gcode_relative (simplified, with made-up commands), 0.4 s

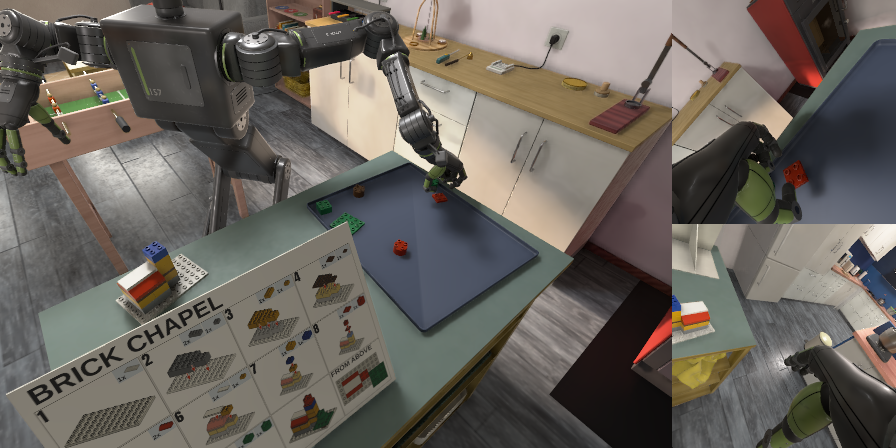R 378 -130 227, 0 0 -100, 100 0 0, 96, tips 15 -12 123, 21 106 124, 4 106 125, -13 107 122, -28 104 102. L 47 703 31, 1 0 -100, 48 -88 0, 23, tips 17 -21 107, 16 -73 108, 6 -44 75, -10 -40 66, -21 -39 59. Base. Camera 859 588 626, -71 -16 -69, -22 98 1

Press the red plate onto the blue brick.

T2 G91 G1 X0.3 Y0.0 Z-3.1
